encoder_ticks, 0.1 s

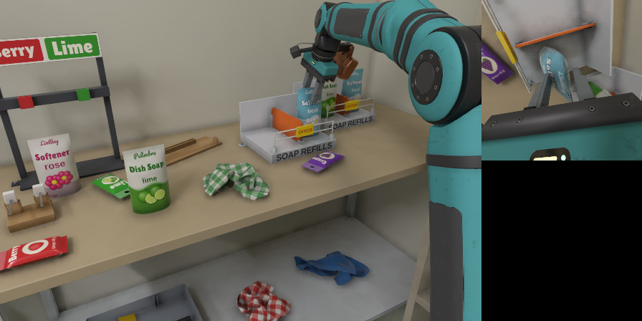R joints 17 16 77 10 71 67, 854 -206 158, 31 7 -95, 95 6 32, 38. Base. Camera -64 383 457, 84 -33 -43, -38 -93 -2
2242,2225,2920,2159,2860,2813,38,0,0,2048

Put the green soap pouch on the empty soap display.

2243,2223,2916,2159,2865,2813,38,0,0,2048
